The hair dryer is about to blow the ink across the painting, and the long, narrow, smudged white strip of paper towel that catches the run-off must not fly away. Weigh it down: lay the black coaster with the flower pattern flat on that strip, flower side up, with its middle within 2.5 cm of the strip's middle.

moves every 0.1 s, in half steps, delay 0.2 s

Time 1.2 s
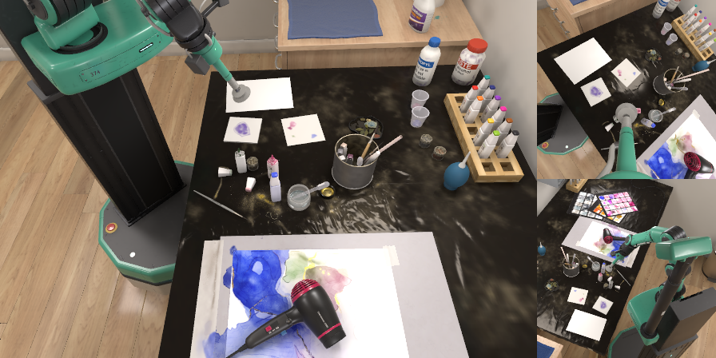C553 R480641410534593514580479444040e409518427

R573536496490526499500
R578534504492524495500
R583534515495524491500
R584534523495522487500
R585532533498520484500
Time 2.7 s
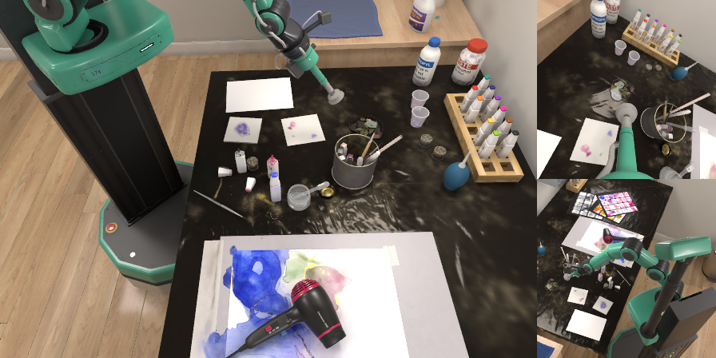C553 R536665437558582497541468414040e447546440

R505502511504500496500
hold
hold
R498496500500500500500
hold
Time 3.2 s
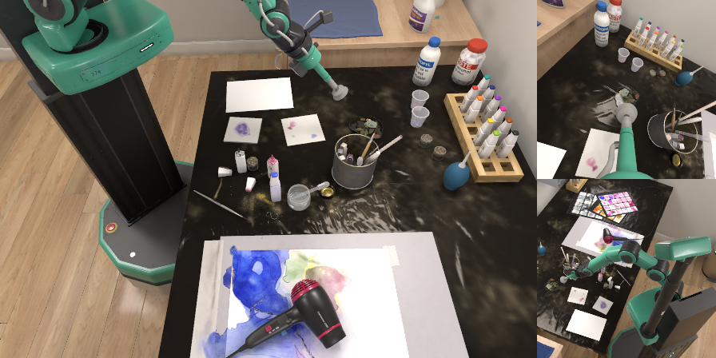C553 R538666440560580500539470413040e448548441

R498502498
R496516498e502518502
R496532498e502534500
R498540500e504542500
R500536498e504538500
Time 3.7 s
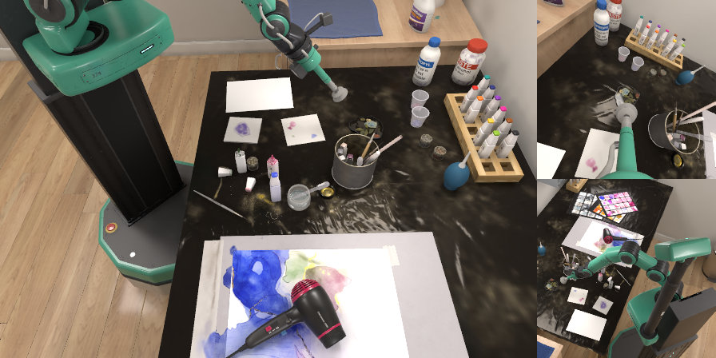C553 R538670440560580499539470413040e448551441

R498526498e500532500
R496510498e496518502
Re496506502
hold
hold
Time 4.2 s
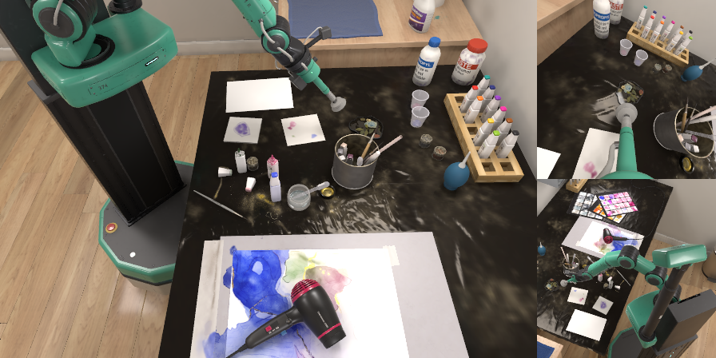C553 R538676440560580499539470413040e447558441

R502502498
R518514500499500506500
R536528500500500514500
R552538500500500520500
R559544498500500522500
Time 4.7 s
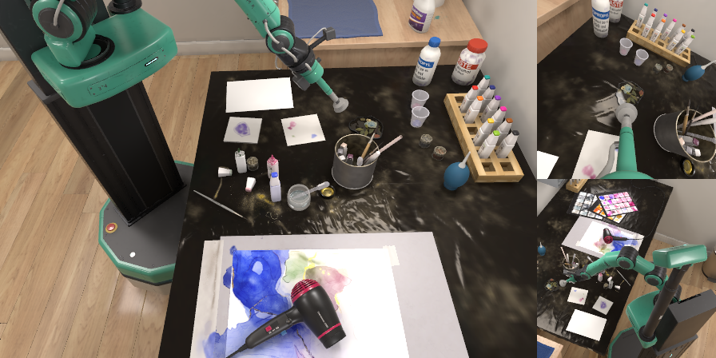C553 R542679440556583499541472413040e451562441

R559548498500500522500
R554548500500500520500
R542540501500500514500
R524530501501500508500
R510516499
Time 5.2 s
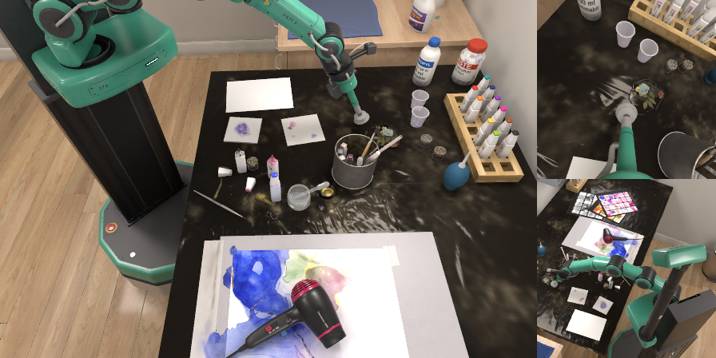C553 R558692440538592499545481413040e462588441

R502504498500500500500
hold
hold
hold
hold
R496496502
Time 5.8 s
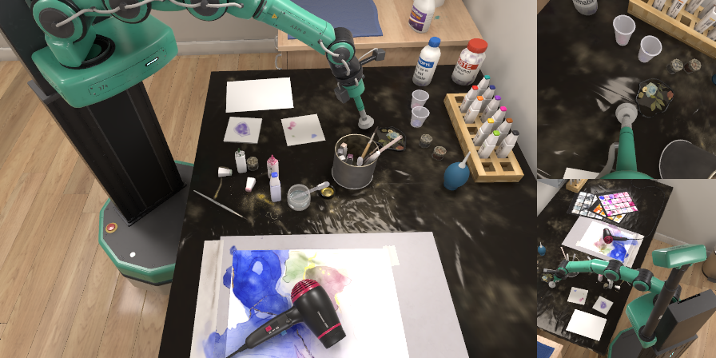C553 R559694440537593500546482413040e462594441

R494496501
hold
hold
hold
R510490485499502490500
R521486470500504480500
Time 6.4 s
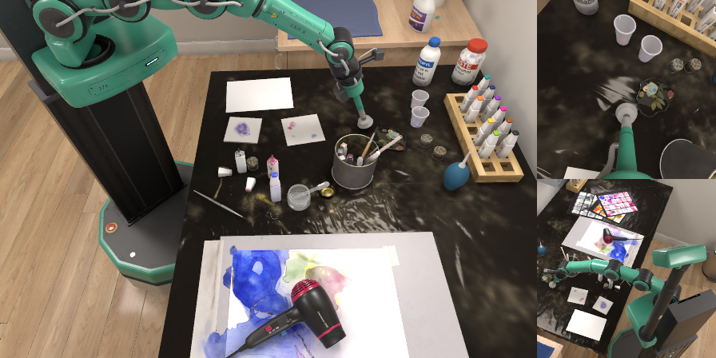C553 R559694440537593500546482413040e462593441

R533484457501506472500
R537488454499508470500
R536496462499506476500
R531506475498504486500
R517506488499502492500
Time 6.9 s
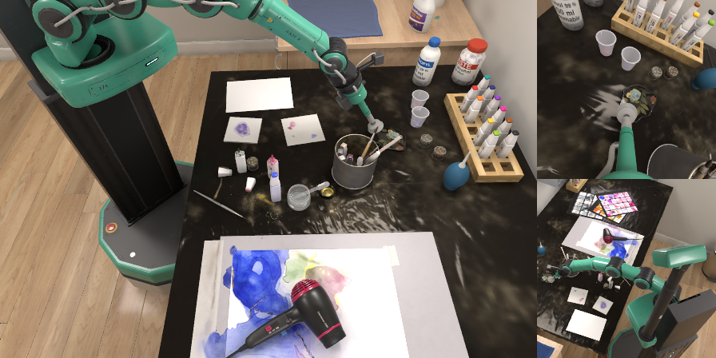C553 R567692431555584497537473411040e462592436

hold
hold
hold
R506506497500500498460
R515512494
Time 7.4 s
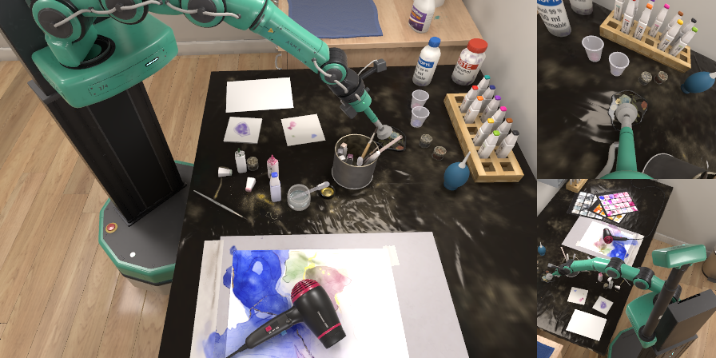C553 R570693428559581496534471411040e462595436

R513516495500500498500
R510510497
R504512498
R500512500
R486510500499500508500
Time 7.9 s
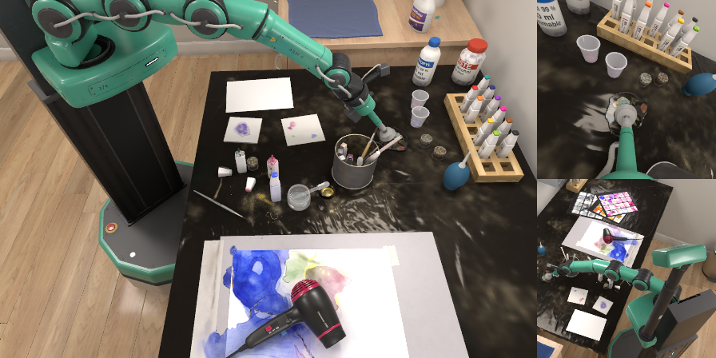C553 R574696427560580496534470411000e462603435

R470510503500500516500
R459510504502500518500
R457510503502500518500
R458510501500500520500
R458510501500500520500
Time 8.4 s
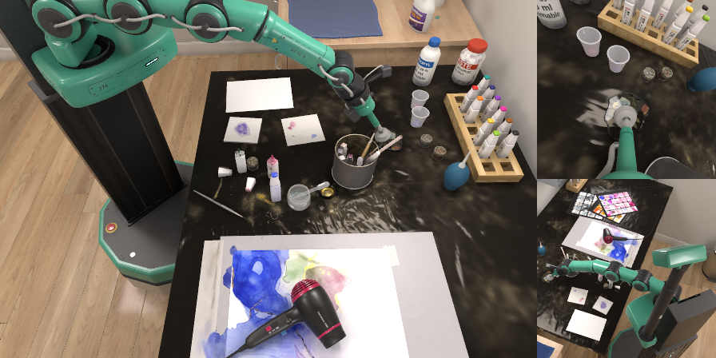C553 R569697428552586497536474410000e463602436

R459510504502500520500
R461510504502500518500
R480506502501500508500
hold
hold
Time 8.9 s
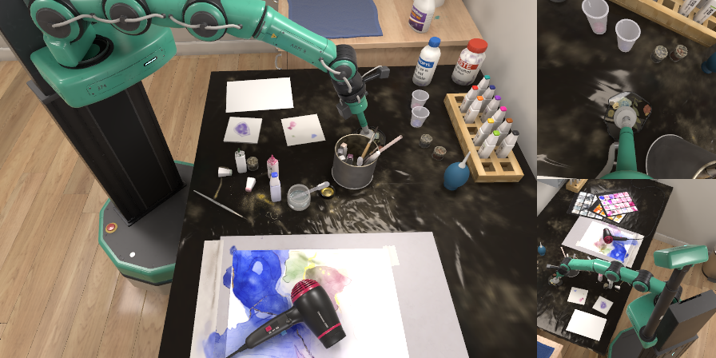C553 R559698429535594497540482410000e463604436

R502494496
R498478498498500496500
R494450499499500492500
R486428500499500492500
R478408500497502490500
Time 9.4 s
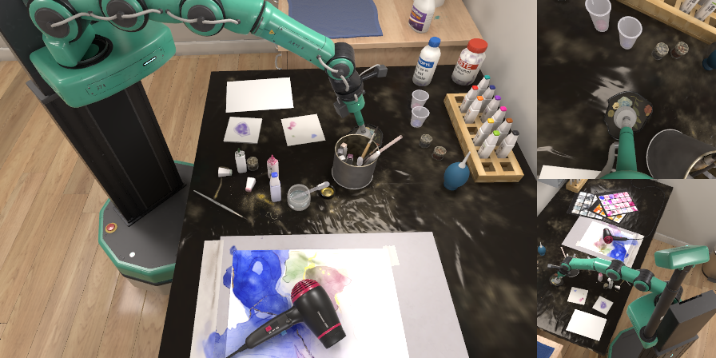C553 R558695429536593498540482410000e462593435

R472400499497502490500
R470394497499502490500
R465398488499502490500
R455410469499506490500
R447426452499510492500
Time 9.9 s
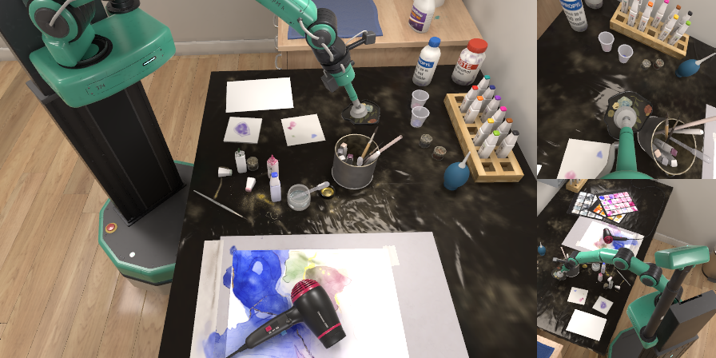C553 R550669428546589497538477410000e452562436

R439450431499514494500
R437474417498518496500
R436492408498520496500
R438502407496520496500
R438506407496522498500
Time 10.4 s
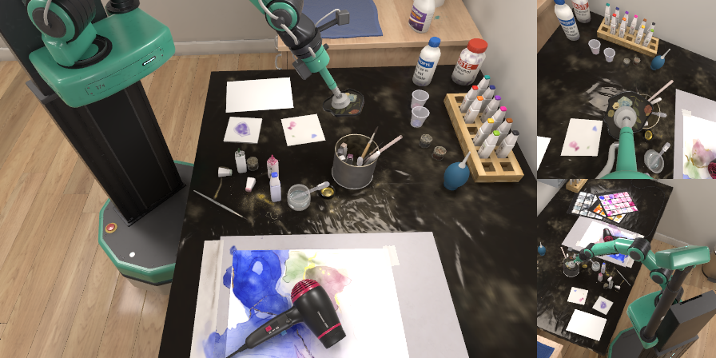C553 R533654412551586491526475407000e437546430

R436506405498522498500
R436502403498522496500
R436504403496524496500
R434504400496524498500
R434506400496524498500
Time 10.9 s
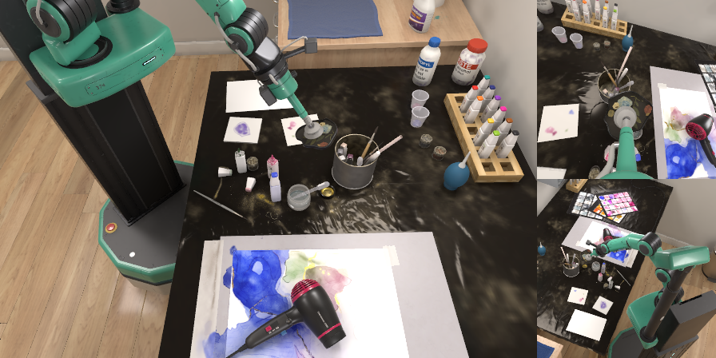C553 R516655388551584480506474404000e429541422

R433504398496524498500
R431506396496524498500
R429506394498524498500
R429508394498524498500
R429514396500524500500
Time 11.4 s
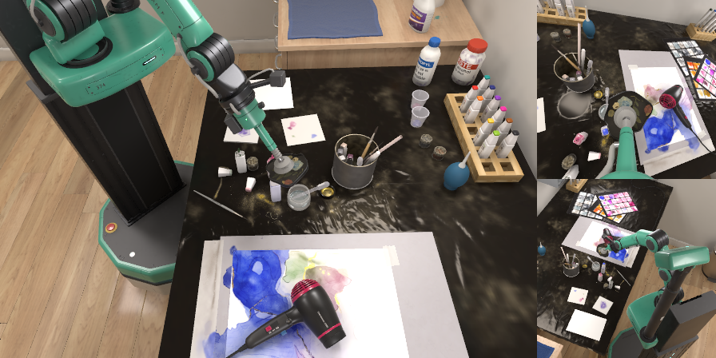C553 R498656364547583468485472405000e422541414

R427524397502524502500
R428534400504522504500
R430540402505522507500
R434548408507522507500
R435554412509522509500
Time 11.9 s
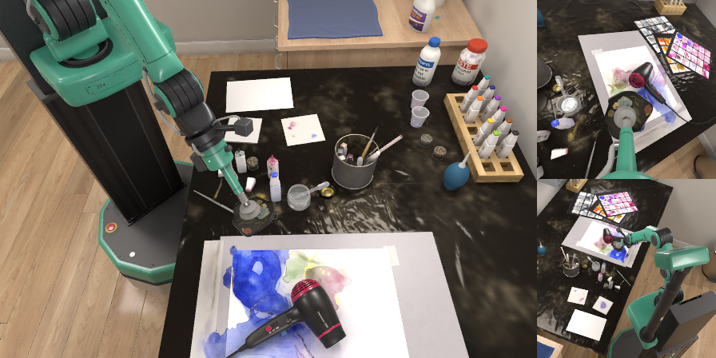C553 R482660342538584462468473409000e419544405

R439560417511520511500
R441562417513518511500
R444568421515518512500
R451570428515516512500
R463572448513512509500
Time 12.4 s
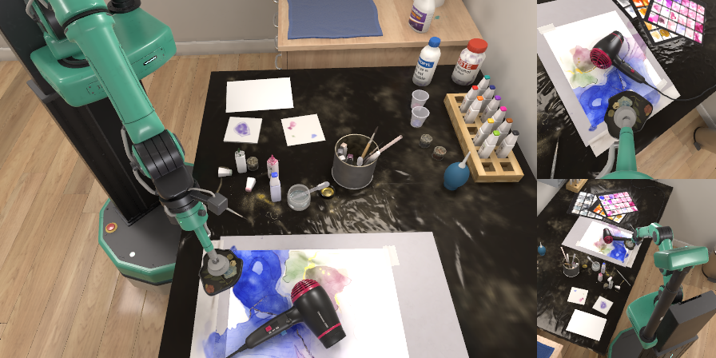C553 R464677318522592468453481414000e419561385

R477566467511508509500
R488552481507504507500
R495538489504502504500
R498520496
hold
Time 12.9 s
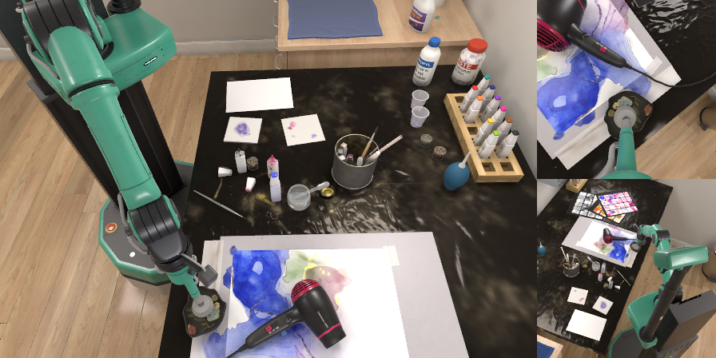C553 R457694308512597479447488416000e419578376

hold
hold
hold
R500502496
R503504494
R503506492
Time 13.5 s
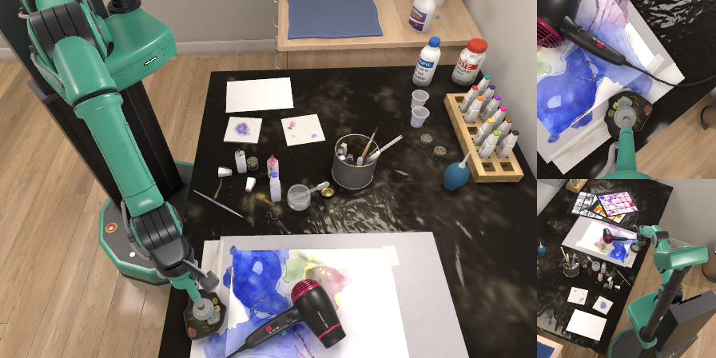C553 R456695308512597479447488416000e419579376

R503504494
hold
hold
R500502496
hold
R500504500
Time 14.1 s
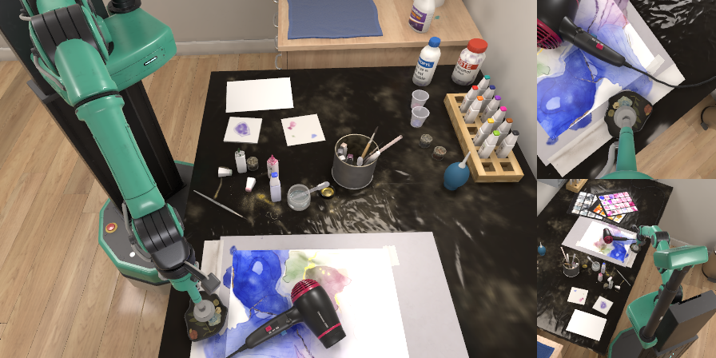C553 R457696307512597479447488416000e420580376

R500506504
R497508506
R498508504
R500510500
R500510498
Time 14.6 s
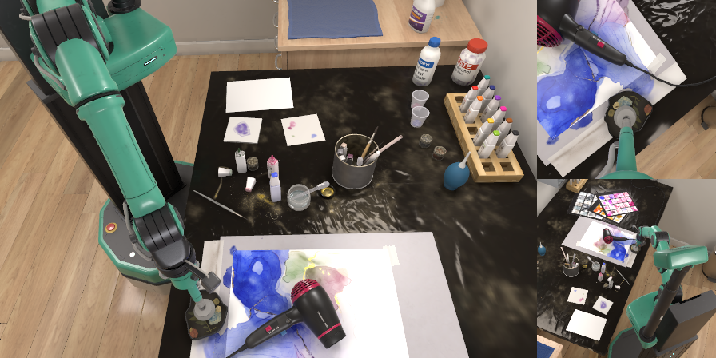C553 R457697309512597479447488416000e420579376

R500512496
R500510496
R500510496
R500502498
hold
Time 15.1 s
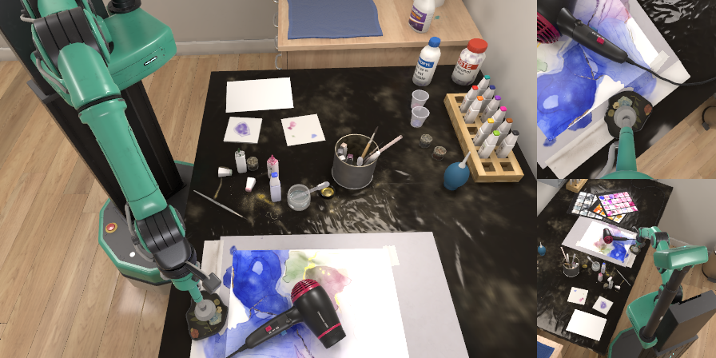C553 R457699308512597479447488416000e420581376

hold
hold
hold
hold
R500502498500500500530
hold
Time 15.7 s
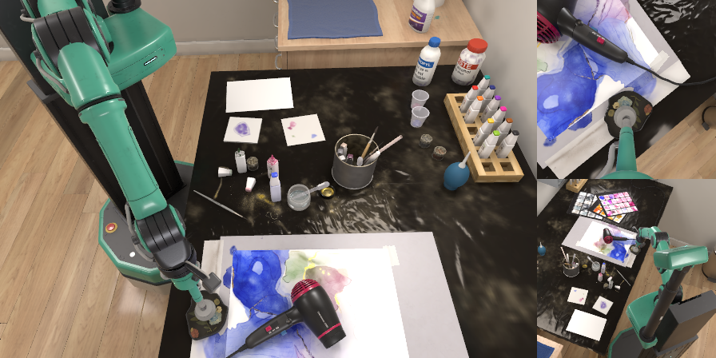C553 R457699309512597479447488416000e420581376

hold
hold
R498496502
R495486506496500500500
R493474507494500497500
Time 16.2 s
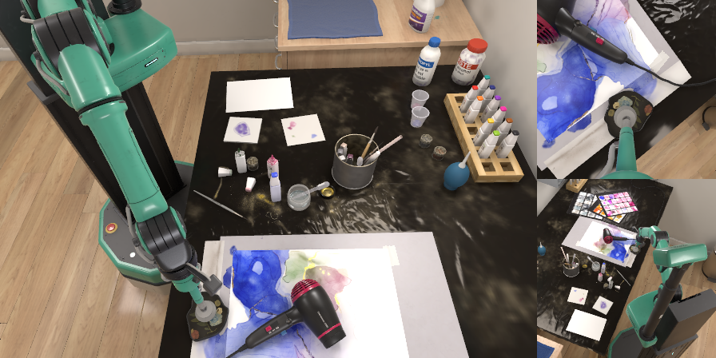C553 R457699308512597479447488416040e420580376

R491458513491500493500
R488444517487500491500
R485430525481500490500
R483430528479500490500
R485442525481500490500
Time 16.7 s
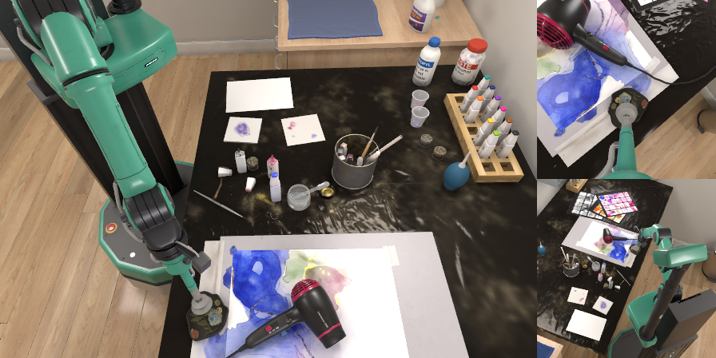C553 R455687312518593468446482417040e416564382

R488460517487500493500
R493482507
hold
R498500500
hold
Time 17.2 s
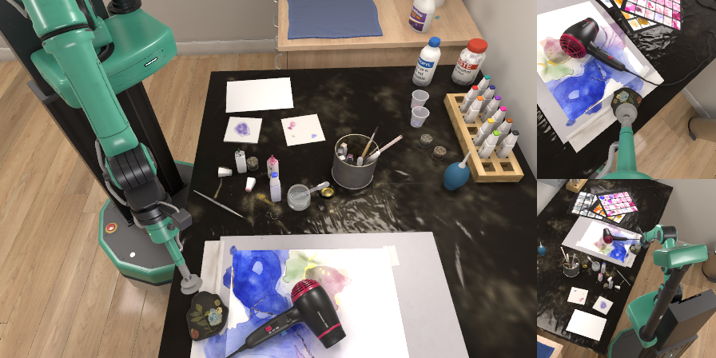C553 R453678316522588459445476420040e413555388

hold
hold
R498496502
R498494504
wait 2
R498500502
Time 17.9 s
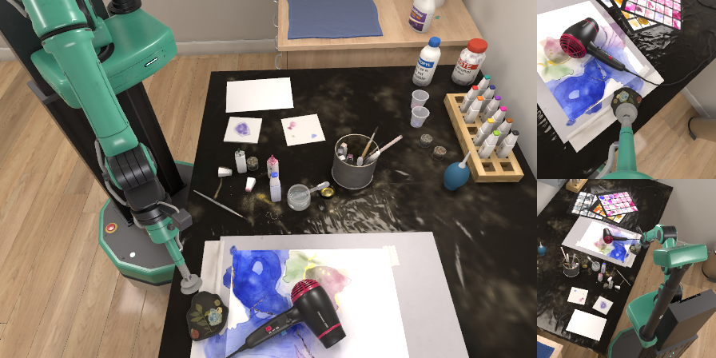C553 R453677316522588459446477420040e413554389

hold
hold
hold
hold
hold
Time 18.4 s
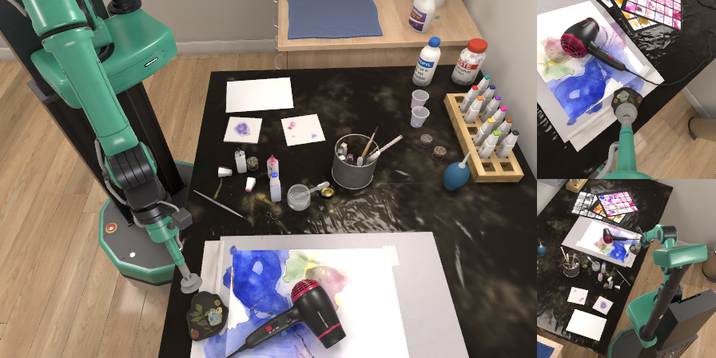C553 R452677316522588459446477419040e413554389

hold
hold
hold
hold
hold
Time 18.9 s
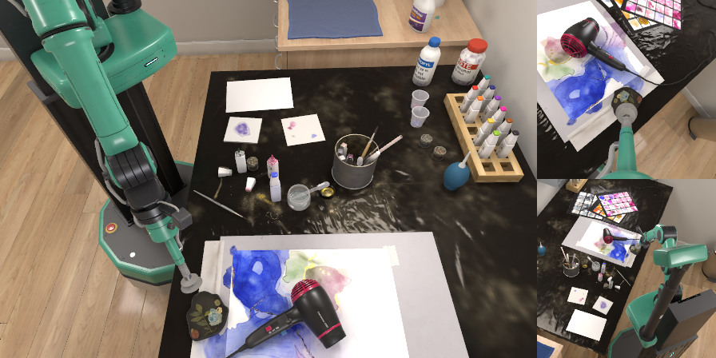C553 R452677316522588459446477419040e413554389

done
